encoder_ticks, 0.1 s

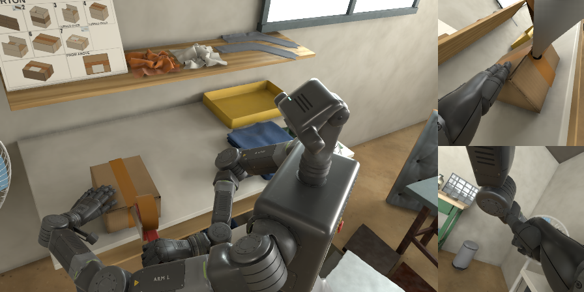R joints 58 4 -106 113 145 61 -83, 292 240 933, 40 65 -65, 46 47 75, 0, tips 68 93 80, 22 44 72, 5 40 70, -11 40 71, -29 47 81. L joints 59 26 -58 48 123 -62 -86, 590 108 848, 9 -44 -89, -18 88 -45, 29, tips 55 -104 74, 27 -143 97, 4 -152 103, -17 -144 99, -40 -123 85. Torso joints 309. Base. Camera -81 680 1805, 34 -72 -60, -86 -49 10
2712,2094,837,3332,3700,2742,1103,0,68,93,80,22,44,72,5,40,70,-11,40,71,-29,47,81,2716,2344,1385,2592,3444,1347,1073,29,55,-104,74,27,-143,97,4,-152,103,-17,-144,99,-40,-123,85,309,0,0,2048

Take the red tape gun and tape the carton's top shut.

2728,2093,861,3351,3741,2741,1098,0,64,95,80,22,44,70,5,42,65,-12,42,67,-28,47,78,2718,2342,1376,2587,3435,1344,1077,25,55,-104,75,27,-140,100,6,-148,107,-17,-143,99,-40,-123,86,309,0,0,2048
